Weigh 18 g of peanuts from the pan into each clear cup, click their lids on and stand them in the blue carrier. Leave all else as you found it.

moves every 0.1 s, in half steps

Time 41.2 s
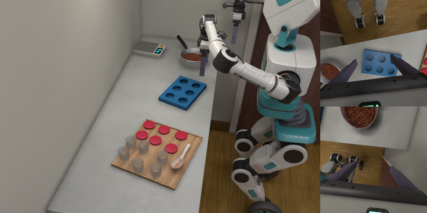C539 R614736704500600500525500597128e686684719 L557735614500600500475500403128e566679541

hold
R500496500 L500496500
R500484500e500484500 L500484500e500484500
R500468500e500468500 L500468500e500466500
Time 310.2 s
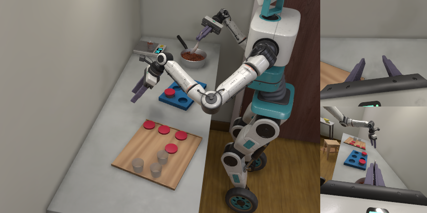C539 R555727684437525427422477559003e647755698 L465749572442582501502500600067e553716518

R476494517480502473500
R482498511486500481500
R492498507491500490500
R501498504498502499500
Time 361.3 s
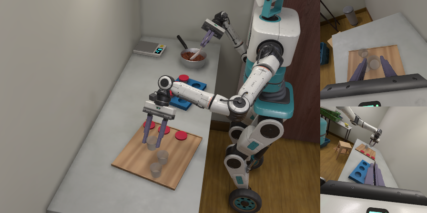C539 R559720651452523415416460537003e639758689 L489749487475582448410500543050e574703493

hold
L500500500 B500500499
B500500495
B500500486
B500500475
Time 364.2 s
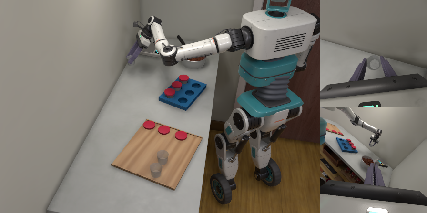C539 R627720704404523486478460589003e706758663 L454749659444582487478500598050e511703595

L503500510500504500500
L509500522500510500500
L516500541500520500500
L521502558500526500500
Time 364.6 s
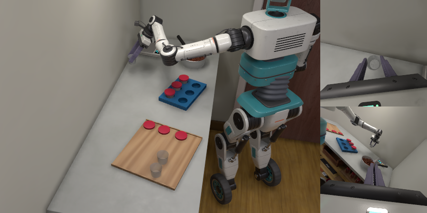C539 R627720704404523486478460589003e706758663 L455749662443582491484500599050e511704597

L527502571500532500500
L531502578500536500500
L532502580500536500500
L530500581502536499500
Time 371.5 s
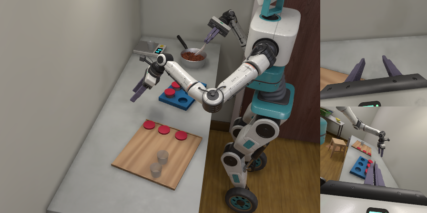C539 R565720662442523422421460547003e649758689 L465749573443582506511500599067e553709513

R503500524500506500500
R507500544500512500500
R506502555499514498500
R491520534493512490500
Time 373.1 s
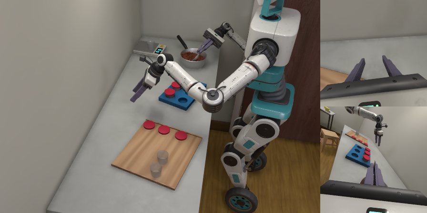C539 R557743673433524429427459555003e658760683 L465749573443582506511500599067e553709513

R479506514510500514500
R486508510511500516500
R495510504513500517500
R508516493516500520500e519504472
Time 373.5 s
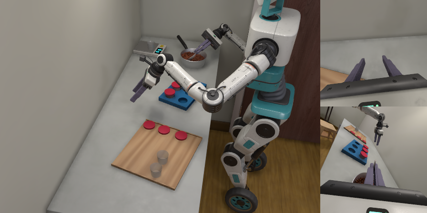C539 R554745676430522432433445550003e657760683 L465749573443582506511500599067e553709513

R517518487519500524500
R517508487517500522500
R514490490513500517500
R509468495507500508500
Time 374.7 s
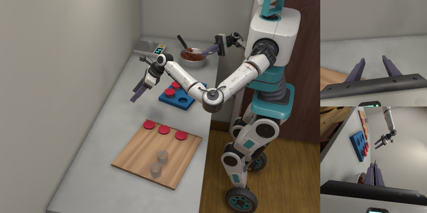C539 R565746671422507438478404517003e673760666 L465749573443582506511500599067e553709513

R509522502520500525500
R505516503513500517500
R502510501509500510500
R500504500506500505500
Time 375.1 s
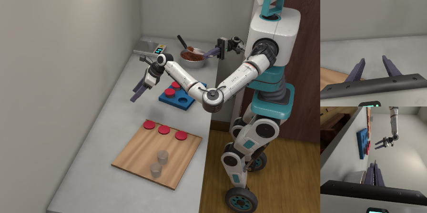C539 R566750671421503439492400506003e675759663 L465749573443582506511500599067e553709513

hold
hold
hold
hold
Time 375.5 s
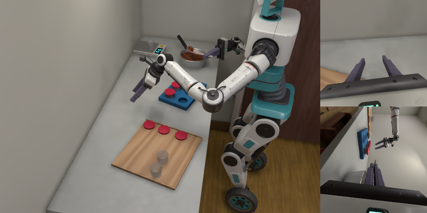C539 R566750671421503439492400505003e675759663 L465749573443582506511500599067e553709513

hold
R492494502498502501500
R481488506498504499500
R462478511497506497500
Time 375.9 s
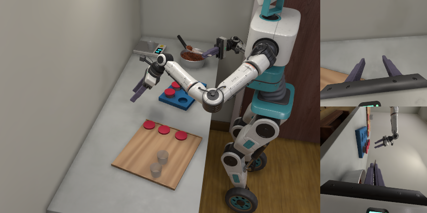C539 R564749672420502440492400506003e674760663 L465749573443582506511500599067e553709513

R446468516494508495500e455510511
R430458523491512492500e441510513
R418454526490514493500e432506518
R412458528490516493500e428502519
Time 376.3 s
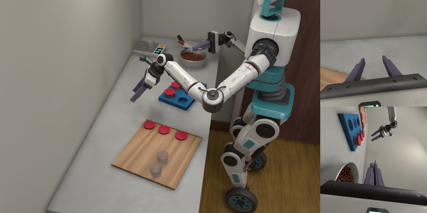C539 R547739677415503447488402514003e661762667 L465749573443582506511500599067e553709513

R409466531489516491500e426498517
R407476531489516491500e428494519
R405486532491518490500e442492531
R408498533491518490500e446490530
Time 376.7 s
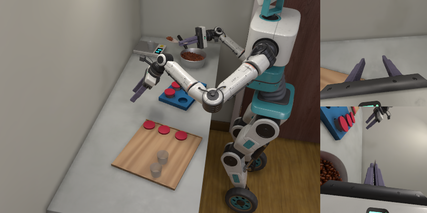C539 R526734684410506457483404524003e646760673 L465749573443582506511500599067e553709513

R408506535489516491500e438486516
R406510534489516491500
R406510534489518491500
R410510535489516491500
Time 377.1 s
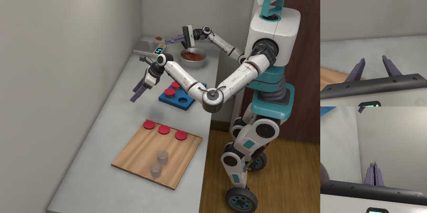C539 R508736690406508466480408533003e631756676 L465749573443582506511500599067e553709513

R416508535486514487500
R437500533478512483500
R459492531469508480500
R475488528462504478500
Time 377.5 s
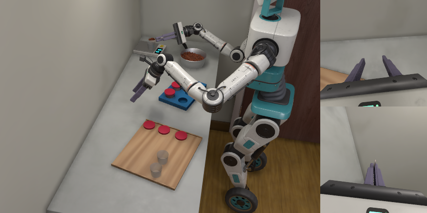C539 R493735698405515471471420553003e619750679 L465749573443582506511500599067e553709513

R481486528460500476500
R486484529462500478500
R486478529465500479500e461464524
R485478527468500482500
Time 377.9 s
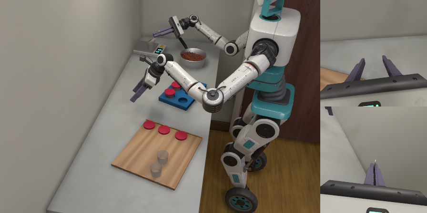C539 R490731705408521466460444572003e610742685 L465749573443582506511500599067e553709513

R484478525470500484500
R486480529470502484500
R486480531470502484500
R484482530472500483500
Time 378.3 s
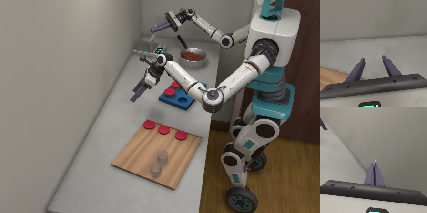C539 R487727710411524462455464582003e603734692 L465749573443582506511500599067e553709513

R482484530473500485500
R482486532473500485500
R484488530473500485500
R487490527477502486500
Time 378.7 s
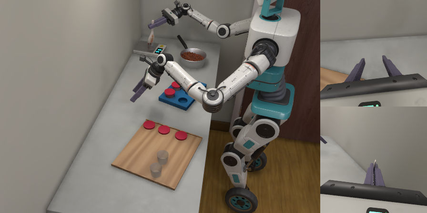C539 R482723717414525455452491587003e598722700 L465749573443582506511500599067e553709513

R488494522482502489500
R492498517488500493500
R495498512493500496500
hold
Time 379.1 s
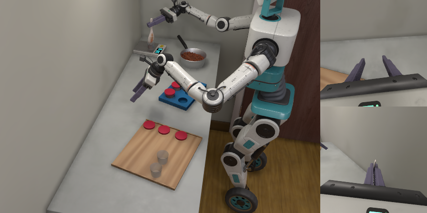C539 R481723720415526453452500587003e596713705 L465749573443582506511500599067e553709513

hold
hold
R502492493502500501500
R507480488507500504500
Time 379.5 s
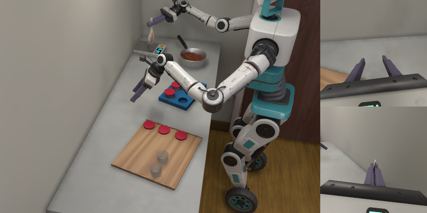C539 R481722720415526454452500588003e596714705 L465749573443582506511500599067e553709513

R520466475515498508500
R539458462518496511500
R569472451516490512500e524568460
R594490443511484509500
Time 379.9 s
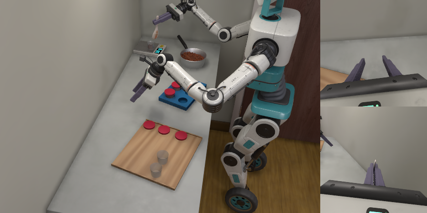C539 R493715711415525454449484585003e600726697 L465749573443582506511500599067e553709513

R606502442509482508500
R610506443509482508500
R610508443507482508500e548558471
R610508443506480507500e545550470
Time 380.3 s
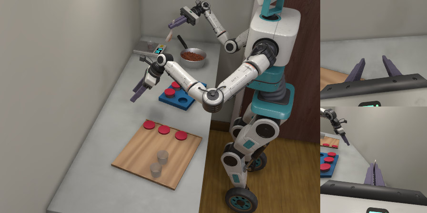C539 R517716699419523446441476577003e611741690 L465749573443582506511500599067e553709513

R610508443508480506500e556546484
R611508447509482508500e576546505
R611508447509482508500e593544519
R611508447506480507500e602538527
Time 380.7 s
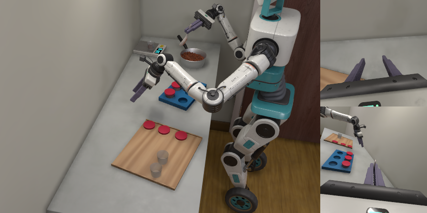C539 R541717687425524438434468568003e627752689 L465749573443582506511500599067e553709513

R610508449506480505500e592528517
R606510457503482503500e592520517
R591512476496484495500e586508529
R572514498487486483500e571494542
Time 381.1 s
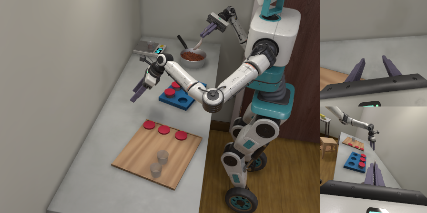C539 R562720679433525430426469560003e648757694 L465749573443582506511500599067e553709513

R538516524478492473500e537486548
R510522543474496468500e520480553
R497536538480498473500e523482543
R497548526489500482500
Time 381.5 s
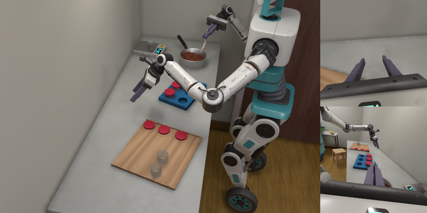C539 R565726686441526423420495560003e655753704 L465749573443582506511500599067e553709513

R500556513493502492500
R499558502499502498500
R496548499503502503500
R496534499506500507500
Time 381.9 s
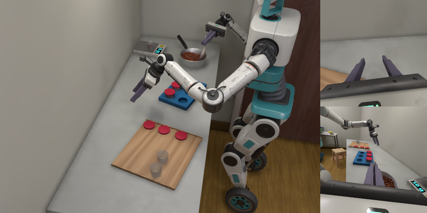C539 R564737687440525424421495561003e659755701 L465749573443582506511500599067e553709513

R499522496512500513500
R502514491519500522500
R501512489522500527500
R499514490522500527500e513512465
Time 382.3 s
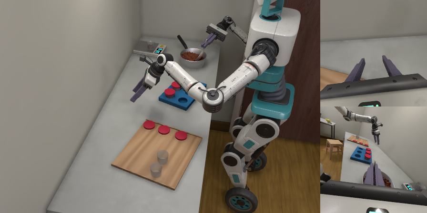C539 R564741685436525427423474558003e662756696 L465749573443582506511500599067e553709513

R498514492520500525500
R493512496517500524500
R484510501514500519500
R474508505510500514500
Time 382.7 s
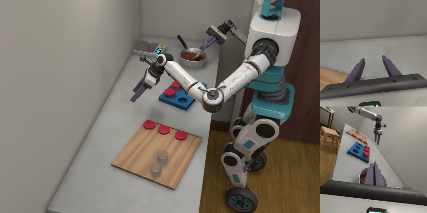C539 R562743685432523430429455554003e663758691 L465749573443582506511500599067e553709513

R469506509508500512500
R472504510507500508500
R478486511502500499500
R485468506500498492500
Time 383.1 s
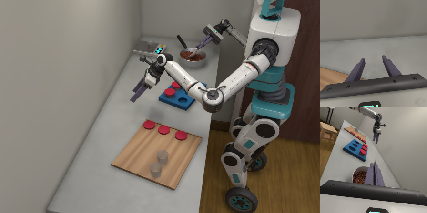C539 R557743687432523431431451552003e659758693 L465749573443582506511500599067e553709513

R495454497500494492500
R507450490503494497500e480492523
R518470484509498510500
R524496481517500522500
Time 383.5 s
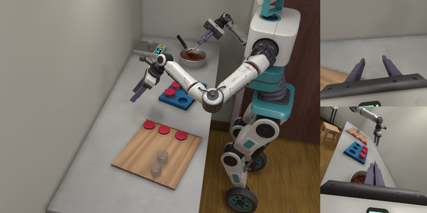C539 R559734684433526430430447548003e656756697 L465749573443582506511500599067e553709513

R528514475522500533500
R531524472526500540500
R531532472531500547500
R528538475533500549500e552508414
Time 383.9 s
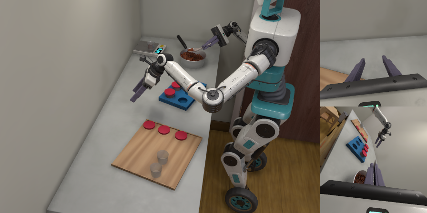C539 R564739679427519434448422536003e668760683 L465749573443582506511500599067e553709513

R521538479532500545500e539504420
R514536483529500542500
R507532490525500534500
R504526493519500528500
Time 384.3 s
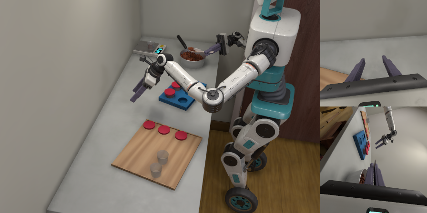C539 R568747676422508438476405517003e675760669 L465749573443582506511500599067e553709513

R503518495514500519500
R501510498507500510500
R500506500504500505500
hold
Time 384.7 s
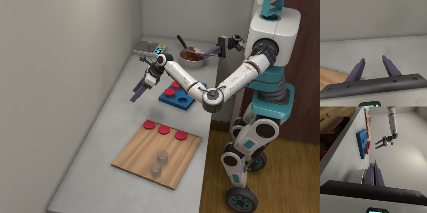C539 R568750675421504438486402511003e676760666 L465749573443582506511500599067e553709513

R500500500
hold
hold
hold
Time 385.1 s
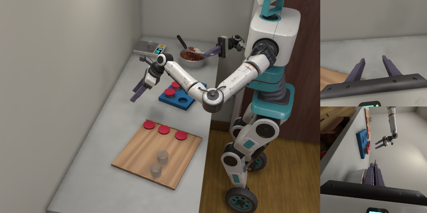C539 R568750675421504438486402511003e676760666 L465749573443582506511500599067e553709513

hold
R500496500499500496500
R500492500496500493500
R501486498490500488500
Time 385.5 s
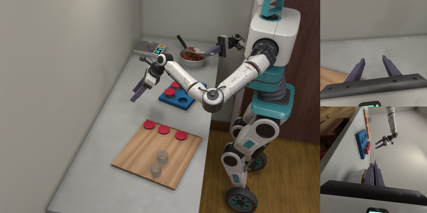C539 R568748675422506438482403513003e676760667 L465749573443582506511500599067e553709513

R501478498486500481500
R500470500481500472500e491502526
R496464501477498465500
R493460504474498462500
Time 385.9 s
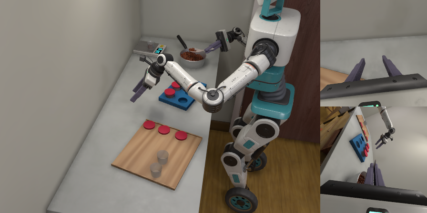C539 R568743675424513437464410525003e674760673 L465749573443582506511500599067e553709513

R489460505472498460500
R484462509469500459500
R479466512471500458500e446494564
R475472514472500460500e443490561
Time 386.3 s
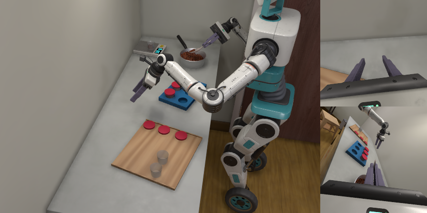C539 R564734677431523432436436543003e665759687 L465749573443582506511500599067e553709513

R475476514474498462500e448486557
R479482512478500469500e457484544
R482488511483500476500e467488530
R488492508489500484500
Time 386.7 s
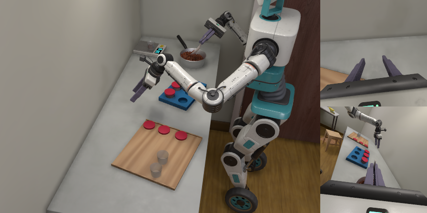C539 R559730680437527427424459551003e655756697 L465749573443582506511500599067e553709513

R493494504495500491500
R498498501499500498500
R504502499504500505500
R509506495508502514500
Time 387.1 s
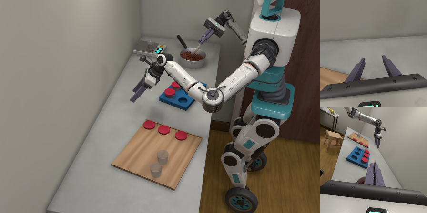C539 R560730680437527428424458550003e654756698 L465749573443582506511500599067e553709513

R514508490512502519500
R517514487516500527500
R518520489522500531500
R518524489525502536500
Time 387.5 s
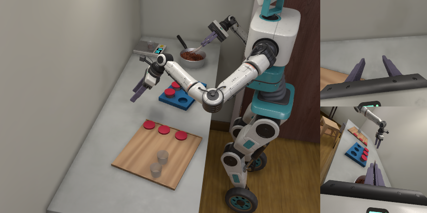C539 R563733677431523432436437544003e662758691 L465749573443582506511500599067e553709513

R517528487526502540500e544512431
R514530490524502539500
R508530493523502535500
R505526496520500527500
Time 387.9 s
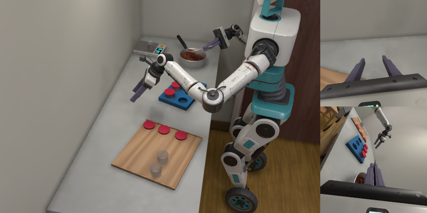C539 R566740675424514436458415531003e671760677 L465749573443582506511500599067e553709513

R501520498516500520500
R499514498511500516500
R499508498507500508500
R500504500503500503500
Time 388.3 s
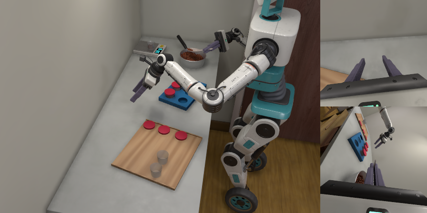C539 R566743675423511437466409525003e673760673 L465749573443582506511500599067e553709513

hold
hold
hold
hold
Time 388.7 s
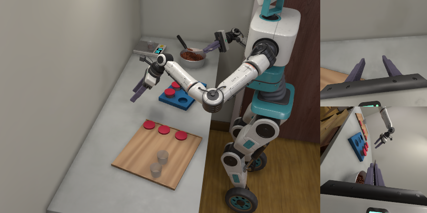C539 R566743675423511437467409525003e673760673 L465749573443582506511500599067e553709513

R492498502500502500500
R481496506500504500500
R462492511500508500500
R442488515500510500500e455506503
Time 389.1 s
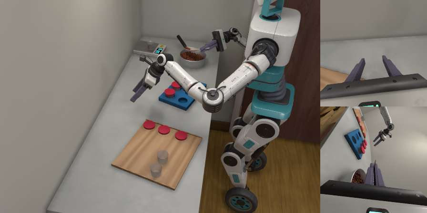C539 R561742676421511440467409526003e670761674 L465749573443582506511500599067e553709513

R426486519498512501500e441506505
R416484525498516501500e436504508
R410484526499516498500e434500509
R408486527499518498500e431496508
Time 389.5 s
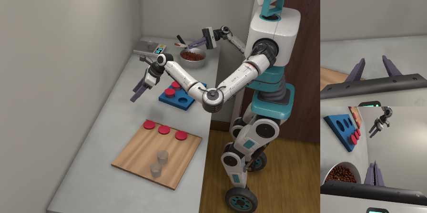C539 R541738682415511449470410531003e656761676 L465749573443582506511500599067e553709513

R406492527500518500500e432494503
R404496528500518500500e434492501
R405498530499518498500e434486501
R407500531499518498500e435484500
